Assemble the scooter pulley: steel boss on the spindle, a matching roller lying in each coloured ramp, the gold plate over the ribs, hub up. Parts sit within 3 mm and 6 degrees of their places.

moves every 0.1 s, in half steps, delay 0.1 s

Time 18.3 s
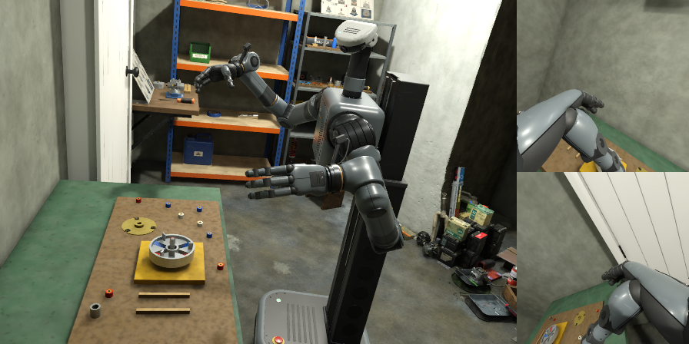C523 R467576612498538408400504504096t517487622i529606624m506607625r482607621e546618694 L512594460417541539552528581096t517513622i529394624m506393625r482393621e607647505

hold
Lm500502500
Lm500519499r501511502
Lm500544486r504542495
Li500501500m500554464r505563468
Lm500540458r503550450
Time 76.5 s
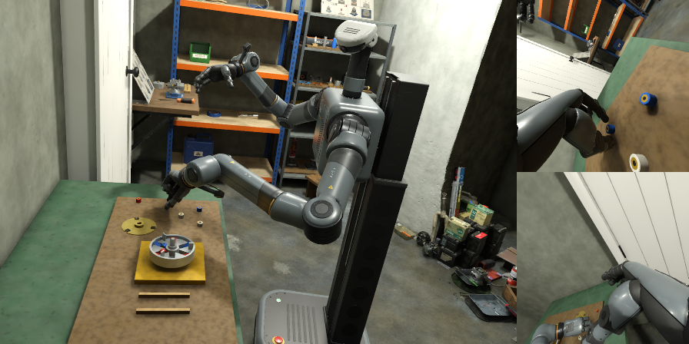C523 R467576612498538408400504504096t517487622i529606624m506607625r482607621e546618694 L447655535450587503522516404011t517473624i525433625m506456575r487460567e551620465

L500506500t500496500i500504500
Lt500496500i499504500
Lt501496500i500505500
Lt501495500i500505500
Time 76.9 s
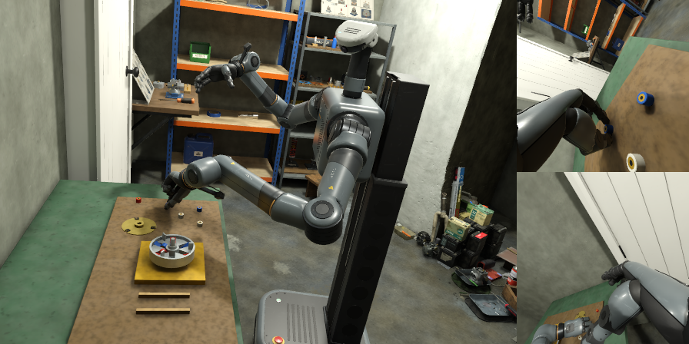C523 R468576612498538408400504504096t517487622i529606624m506607625r482607621e546618694 L447656535450587502522516404005t516469624i525438625m506456575r487460567e551620465

Lt501497500i500503500
L499502502t502496499i500503499m500500499r500500499
L497494501500498496500t502495498i500505498m500500497r500500497
L497486501498494488500t502493498i500507498
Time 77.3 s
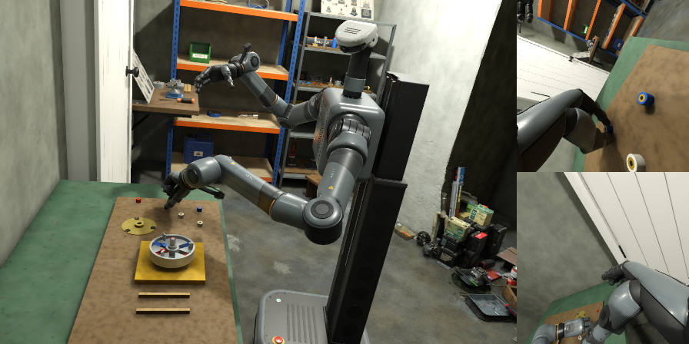C523 R468576612498538408400504504096t517487622i529606624m506607625r482607621e546618694 L447656535451587502523515404003t516468624i525440625m506456574r487460566e551620465

L493482501500486470500t501494499i500506499m500500497r500500497
L490484502503476449500t501495499i500505499m500500497r500500497
L488490502505472439500m500500497r500499498
L490496498508472436500
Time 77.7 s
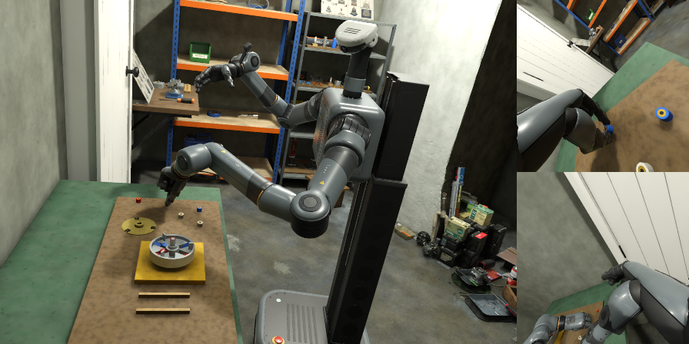C523 R468576612498538408400504504096t517487622i529606624m506607625r482607621e546618694 L446653535477597498538508408003t516467624i525440626m506456570r487459562e543618467

L490500498512472438500
L491504496514472438500
L492508494517472440500
L492512494518474443500
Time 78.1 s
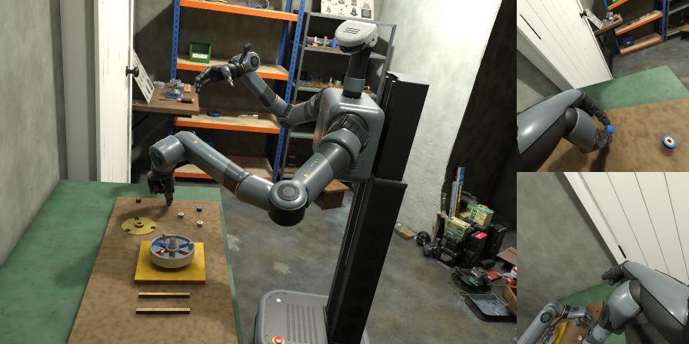C523 R467576612498538408400504504096t517487622i529606624m506607625r482607621e546618694 L446654534524597508557493418003t516467624i525440626m506456569r487459561e529616474

L493514495518478453500
L495514496515482465500
L499514497510488478500
L501512498504494491500
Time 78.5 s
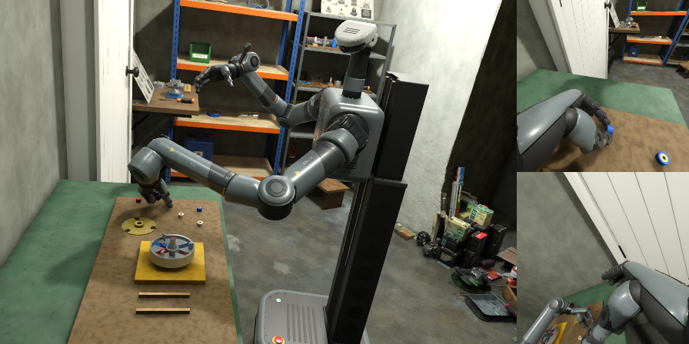C523 R467576612498538408400504504096t517487622i529606624m506607625r482607621e546618694 L445656534551582525565483426003t516467624i525440626m506456569r487459561e522616481

L501508498501498498500
L500506500
hold
hold
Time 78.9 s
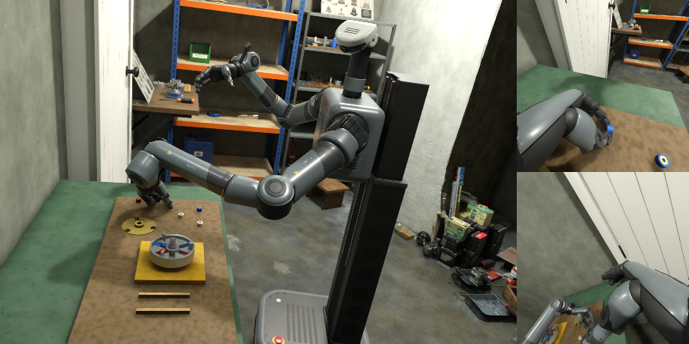C523 R468576612498538408400504504096t517487622i529606624m506607625r482607621e546618694 L445657534552581527566482427003t516468624i525441625m506456569r487459561e522617482

Lt501496499i500503499
Lt500499500i500501500
Lt500501500i500499500
Lt500501500i500498500
